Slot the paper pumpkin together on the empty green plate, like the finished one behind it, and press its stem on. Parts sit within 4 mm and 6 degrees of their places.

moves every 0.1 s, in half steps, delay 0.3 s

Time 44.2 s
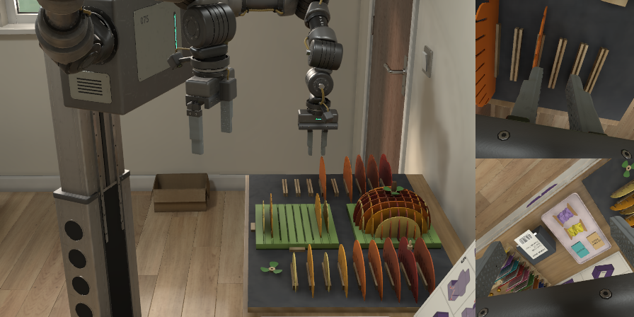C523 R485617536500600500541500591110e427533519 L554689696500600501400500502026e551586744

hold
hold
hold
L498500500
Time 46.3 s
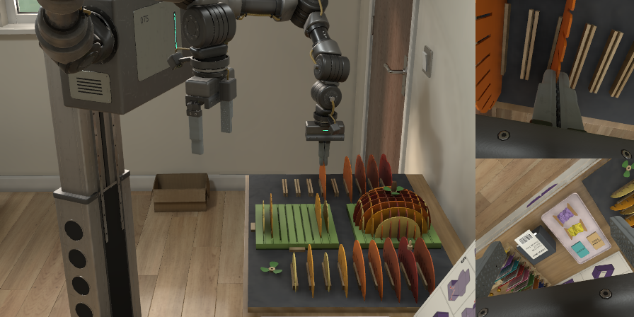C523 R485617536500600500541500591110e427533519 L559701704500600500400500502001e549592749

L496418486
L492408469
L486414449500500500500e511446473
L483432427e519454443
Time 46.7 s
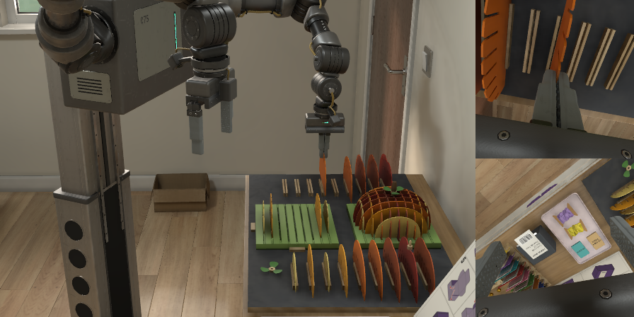C523 R485617536500600500541500591110e427533519 L559693703500600500400500502001e549589751

L479456412
L476478400
L473490396
L473498396
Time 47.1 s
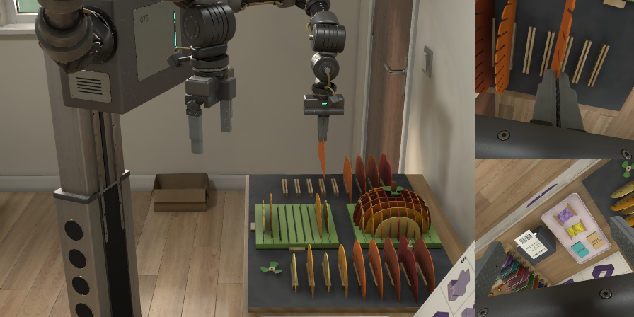C523 R484617536500600500541500591110e427533519 L556677692500600500400500502001e551578746

L475500396e512500396
L473502396e505500393
L473508396
L474526402
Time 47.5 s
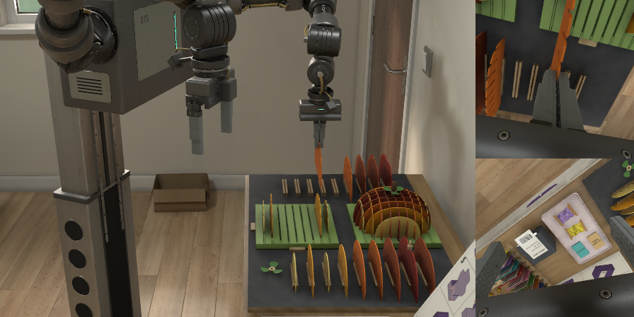C523 R485617536500600500541500591110e427533519 L551675671500600500400500502001e555578726

L480546414
L484568435
L491578461
L496568482
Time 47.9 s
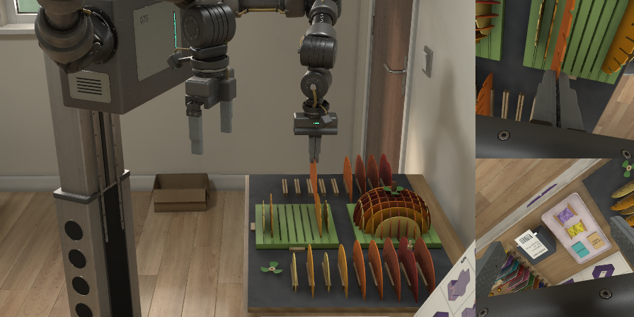C523 R484617535500600500541500591110e427533519 L545679650500600501400500502001e555580705

L500548496e494532487
L500522502e498512498
Le500502498
hold
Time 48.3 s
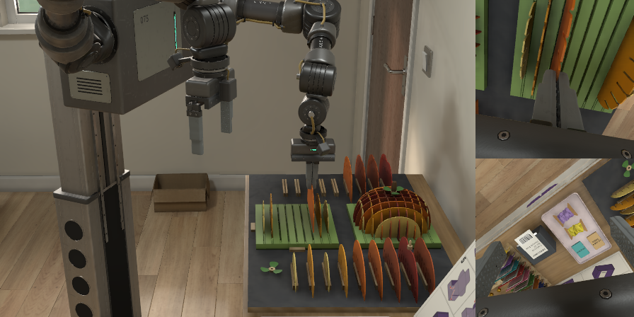C523 R485617535500600500541500591110e427533519 L544693642500600501400500502001e553591694

L498500500
hold
L500504500
L500512500
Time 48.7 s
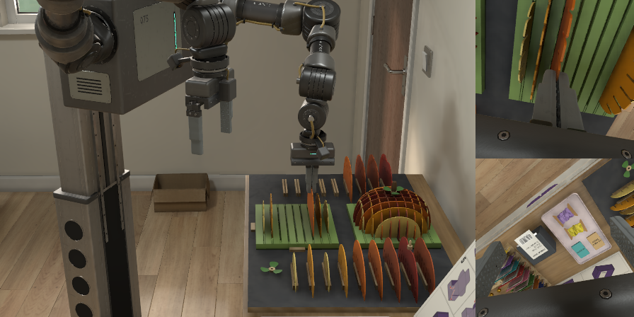C523 R484617536500600500541500591110e427533519 L543694642500600500400500502001e552593693

L500518500
L500518500
L500520500
L500522500
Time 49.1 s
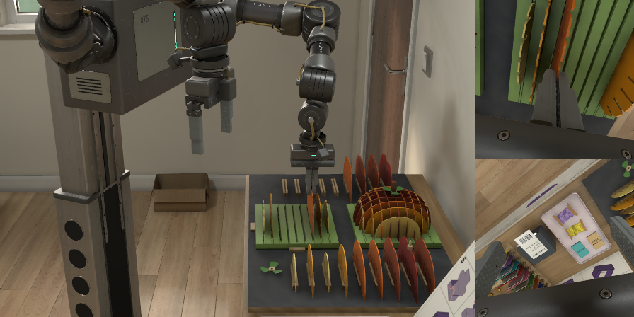C523 R485617536500600500541500591110e427533519 L543696642500600500400500502001e552593693

L500520500
hold
hold
L500504500500500500512
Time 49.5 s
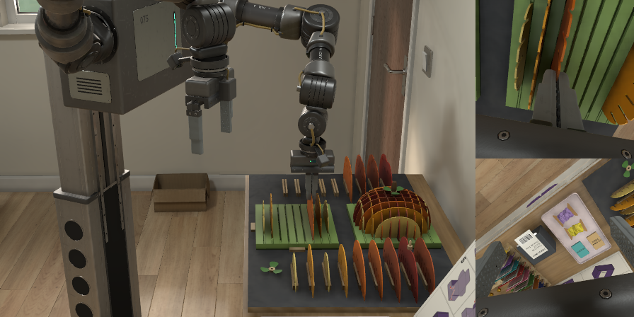C523 R484617536500600500541500591110e427533519 L543700642500600500400500502001e552596692

hold
hold
hold
L500498500
L498484500
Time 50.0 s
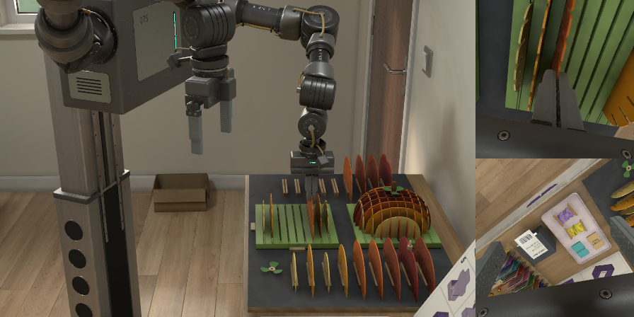C523 R484617536500600500541500591110e427533519 L543700642500600500400500502005e552597692

L500466502
L508444515
L518432532500500500513
L533446558e516450563
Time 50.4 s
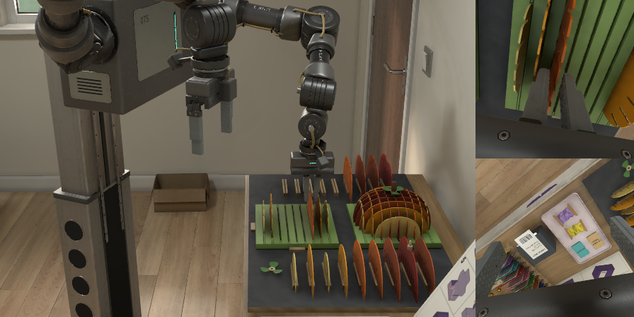C523 R485617535500600500541500591110e427533519 L543700642500600500400500502013e552597692

L546472581
L552492595
L554498598
L552500596
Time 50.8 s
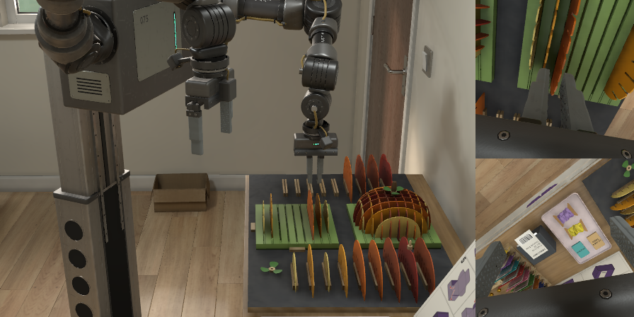C523 R484617535500600500541500591110e427533519 L547688648500600500400500502017e554588700

L554500594e494488587
L551500593e493488577
L552500596e491488576
L554500596e489494574
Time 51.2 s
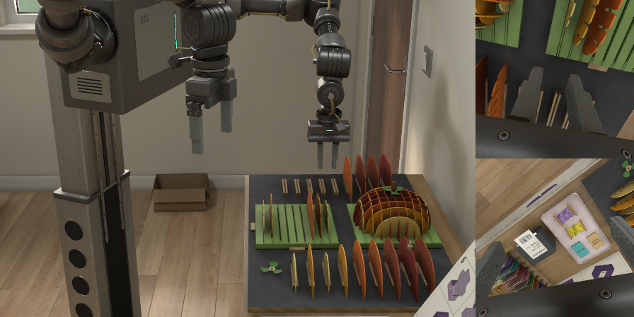C523 R485617536500600500541500591110e427533519 L558687668500600500400500502026e556586720

L554502594e488494566
L549510589
L544518579
L528526549
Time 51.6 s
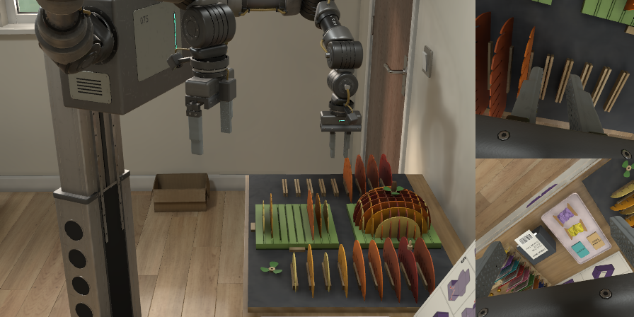C523 R484617535500600500541500591110e427533519 L569687687500600500400500502026e554583735

L513530521
L500522504
L500508500
hold
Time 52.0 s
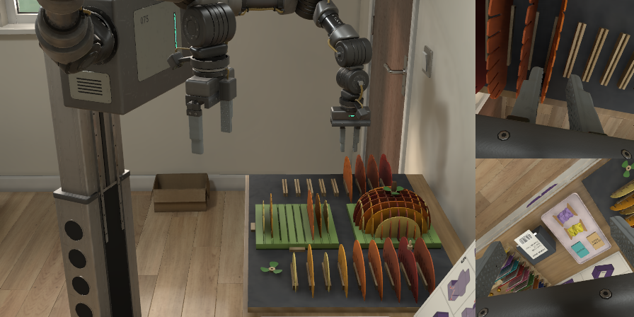C523 R485617536500600500541500591110e427533519 L578691703500600500400500502026e551585744

hold
hold
L500514500500500500490
L500530500
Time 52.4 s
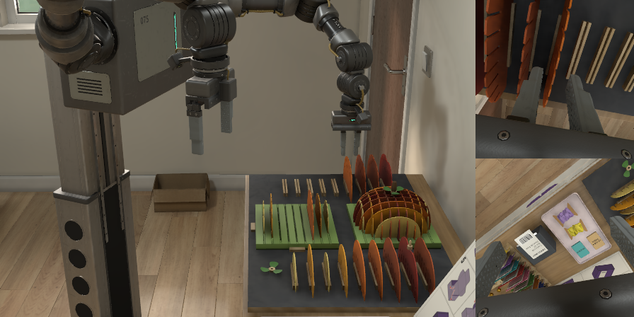C523 R485617535500600500541500591110e427533519 L578694703500600500400500502026e551587744

L498540500
L500536500
L500524500
hold
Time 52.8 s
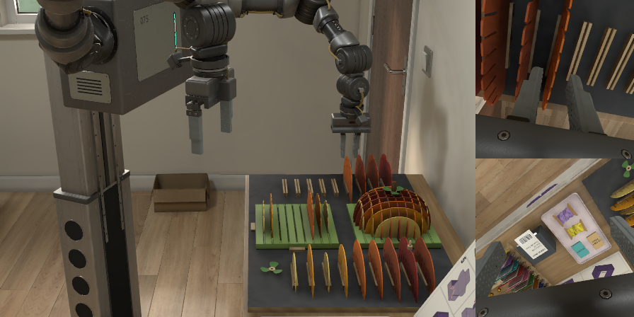C523 R484617536500600500541500591110e427533519 L578696703500600500400500502024e551589743

L498500500
L498498500500500500484
hold
hold
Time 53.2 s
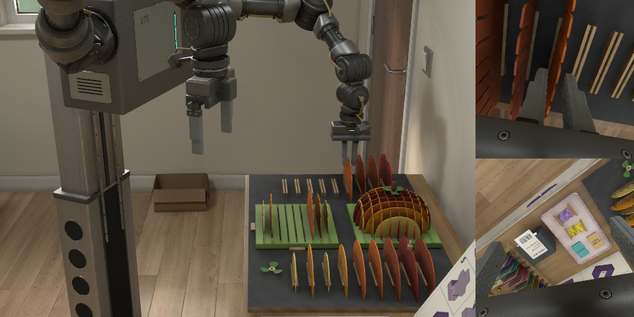C523 R485617536500600500541500591110e427533519 L578702703500600500400500502016e551592742

hold
hold
hold
L500484500
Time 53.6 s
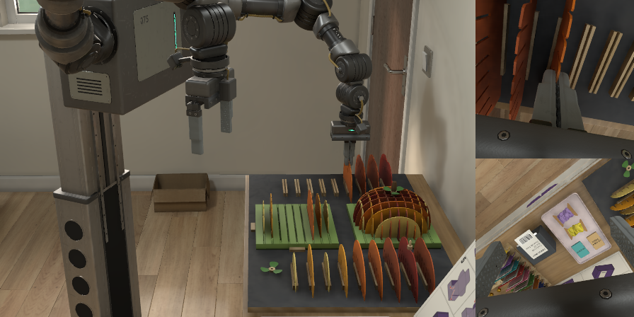C523 R485617536500600500541500591110e427533519 L578701703500600500400500502001e551592742

L500462500e501470506
L496430497
L489406489
L475400473
L460408454
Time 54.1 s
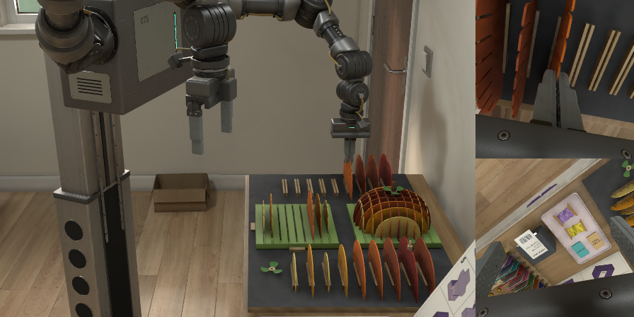C523 R485617536500600500541500591110e427533519 L578698703500600500400500502001e551589743

L444432434e506458479
L432458424e511470458
L423480417e515486442
L423492413e516498434
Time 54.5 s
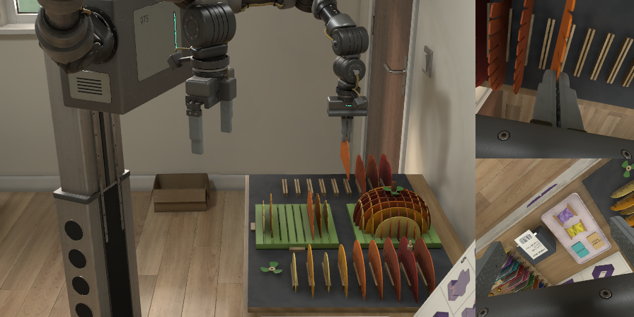C523 R484617536500600500541500591110e427533519 L573679698500600500400500502001e551578746

L421500413e516502419
L421500413
L421498415
L421502415
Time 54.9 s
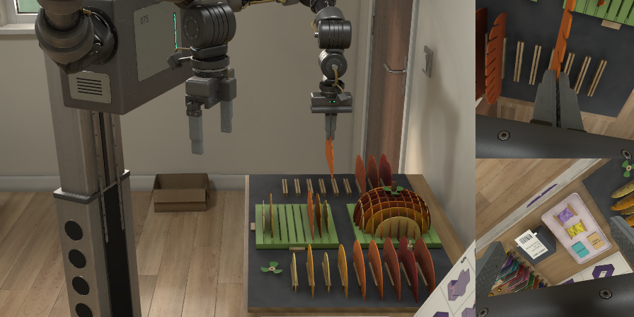C523 R485617535500600500542500591110e427533519 L558673682500600500400500502001e553574735

L421502413
L423506413e493510390
L428524420e490520397
L433546428e484540401
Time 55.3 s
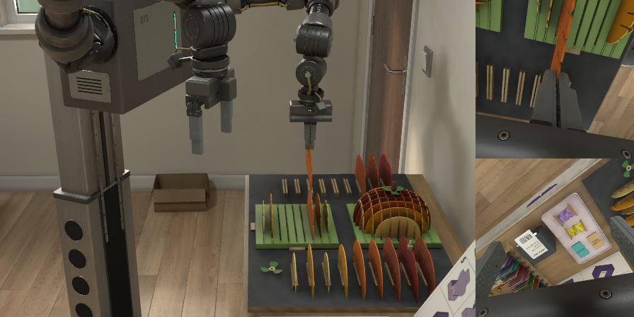C523 R485617536500600500541500591110e427533519 L542673664500600500400500502001e555576716

L447572444e482560420
L465588464
L484578484
L495554495
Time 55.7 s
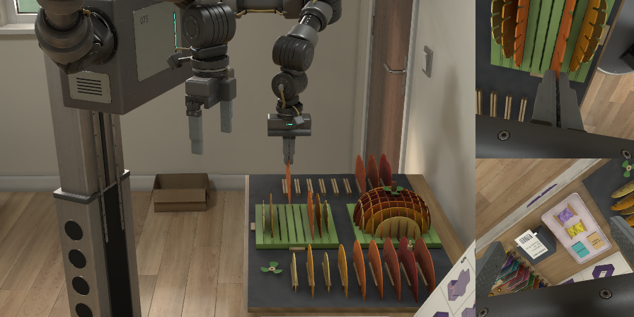C523 R484617535500600500541500591110e427533519 L527678648500600501400500502001e553581694

L500526500
hold
hold
hold
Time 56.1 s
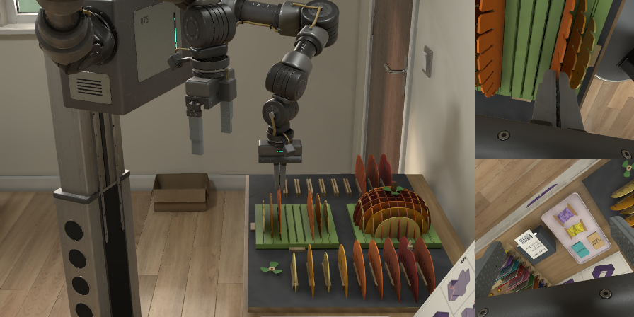C523 R485617535500600500541500591110e427533519 L522693642500600501400500502001e551593686

L500500500
L500504502
L500512502
L500516502
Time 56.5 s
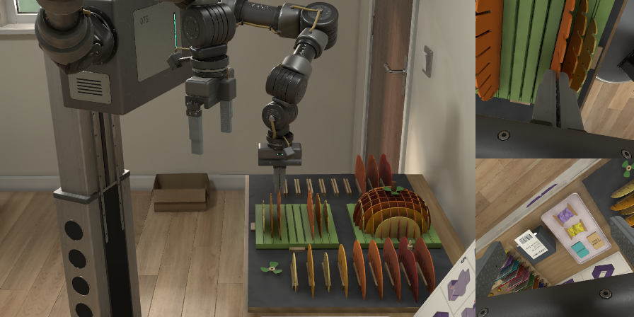C523 R484617535500600500541500591110e427533519 L522694642500600500400500502001e551594686

L500518500
L500520500
L500522500
L500518500
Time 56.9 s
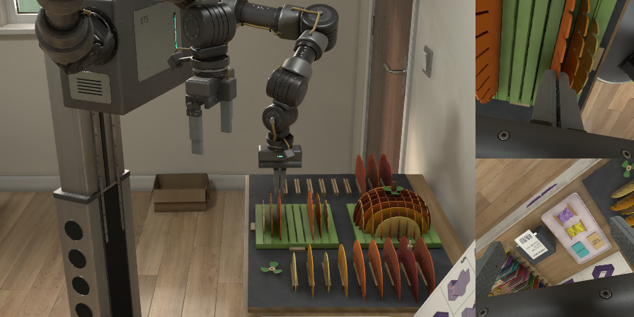C523 R485617536500600500541500591110e427533519 L522696643500600500400500502001e550596687

L500510500
hold
hold
L500504500500500500512
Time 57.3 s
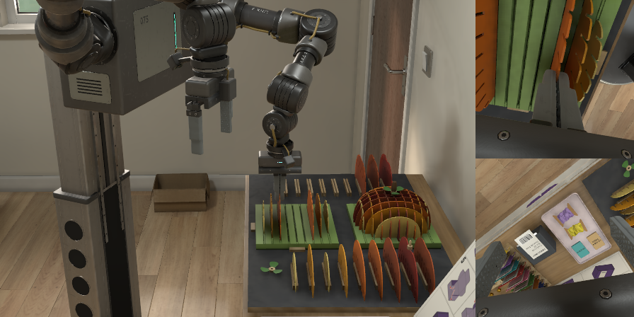C523 R484617535500600500541500591110e427533519 L522700643500600500400500502001e550599686

hold
hold
hold
L500490500
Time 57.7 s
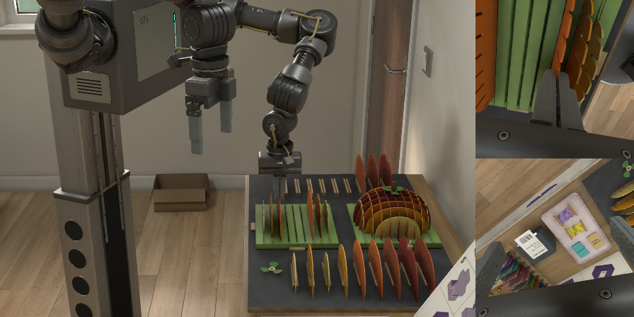C523 R484617536500600500541500591110e427533519 L522701643500600500400500502008e550599686

L498472500
L507452509
L525434523e516440530
L548436545500500500513
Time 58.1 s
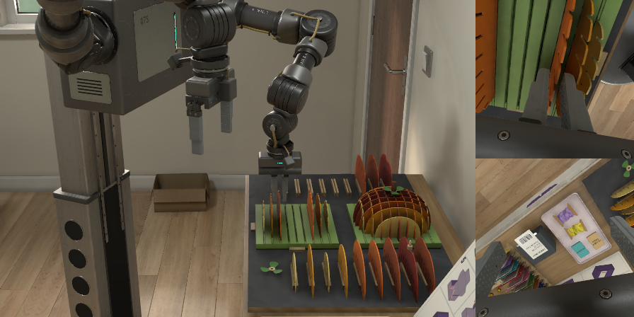C523 R485617535500600500541500591110e427533519 L522700643500600500400500502013e550599686

L568462564
L580490577
L584500581
L586500582e507482594
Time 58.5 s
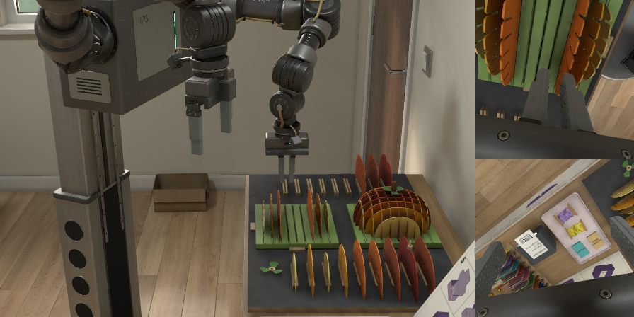C523 R484617535500600500541500591110e427533519 L529688648500600500400500502013e553589693

L584500581
L584500579
L584500579
L586500580
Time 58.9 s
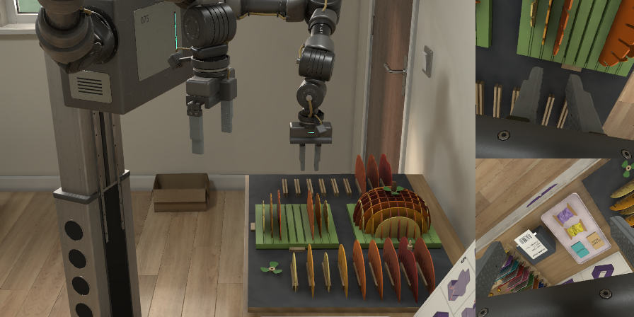C523 R485617536500600500541500591110e427533519 L546688665500600500400500502026e556585713

L584500581
L584500581e492492551
L584500579e493490539
L582502577e494496531
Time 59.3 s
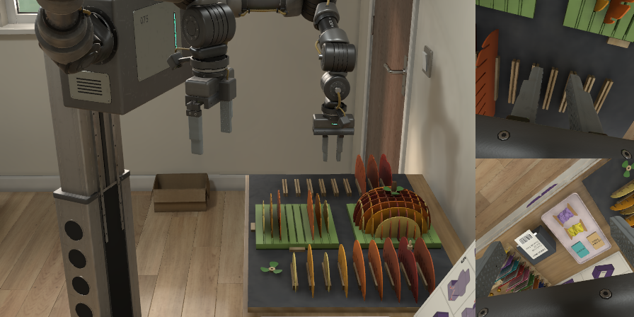C523 R484617536500600500541500591110e427533519 L564688681500600500400500502026e555584729

Re500500500 L579510573e493514527
L561520557e496530517
L534532534e498532504
L512530513
